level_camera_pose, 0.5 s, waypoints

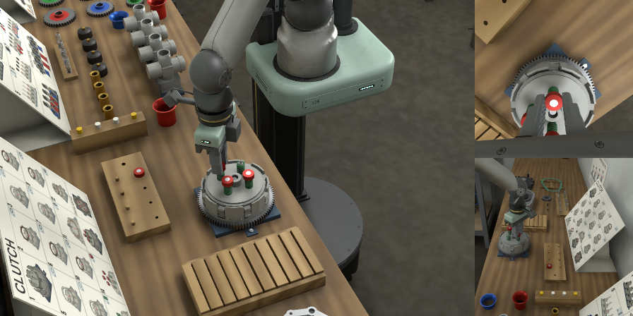R -79 916 968, 0 100 0, 29 0 96, 21. Base. Camera 1024, -3 68 73, 100 5 0
R480729492500600500529500596021 B500500500

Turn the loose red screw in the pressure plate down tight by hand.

R480729492500600500599500511000
